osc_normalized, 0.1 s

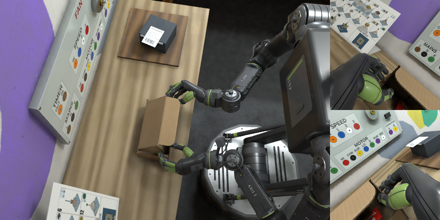R 458 -86 897, 85 36 -38, 43 -90 10, 4, tips 16 36 124, 21 55 127, 4 55 124, -13 52 121, -28 51 110. L 459 103 901, 73 -58 -35, -65 -76 -9, 31, tips 14 -25 124, 21 -74 125, 4 -68 126, -13 -68 122, -28 -70 109. Base. Camera 461 416 1973, 1 -39 -92, -100 -3 1

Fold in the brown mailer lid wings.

[0.000, 0.000, 0.000, 0.000, 0.000, 0.000, 0.99, 0.000, 0.000, 0.000, 0.000, 0.000, 0.000, 0.000, 0.000, 0.000, 0.000, 0.000, 0.000, 0.000, 0.000, 0.000, -0.036, 0.064, 0.011, 0.000, 0.000, 0.000, 0.36, 0.000, 0.000, 0.000, 0.001, 0.011, 0.003, 0.000, 0.000, 0.000, 0.000, 0.000, 0.000, 0.000, 0.000, 0.000, 0.000, 0.000, 0.000]
